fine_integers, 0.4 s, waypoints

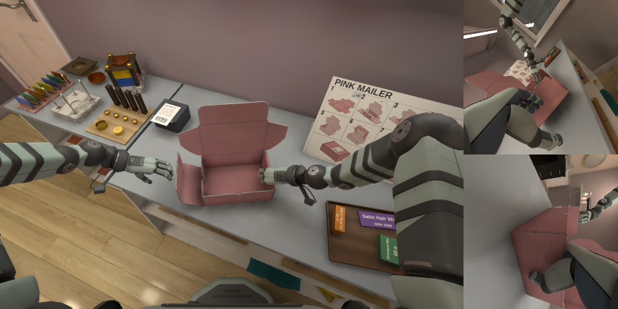R 512 -128 33, 59 10 -80, -10 99 5, 4, tips 15 32 103, 20 47 104, 4 49 103, -10 49 102. L 462 232 102, 4 -27 -96, -8 96 -27, 59, tips 13 -4 105, 17 -75 105, 3 -76 105, -10 -76 102. Base. Head 0 54. Camera 122 2 711, 58 0 -81, 0 -100 0
51155,-12805,3339,-1020,24998,1098,373,1481,3162,10272,1968,4732,10401,389,4859,10293,-1006,4905,10173,46177,23221,10209,-1358,30813,-4291,5900,1256,-386,10474,1728,-7461,10546,325,-7631,10516,-1042,-7630,10200,0,0,0,0,9491

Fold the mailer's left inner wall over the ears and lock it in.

51049,-12863,2002,-1135,25010,1099,33,1671,5753,8944,1712,3294,9666,409,4349,10078,-997,4608,10060,46339,22657,6388,-1364,30804,-4350,5937,1255,-302,10474,1732,-7562,10547,322,-7583,10515,-1047,-7608,10201,3,-9,0,-8,9490
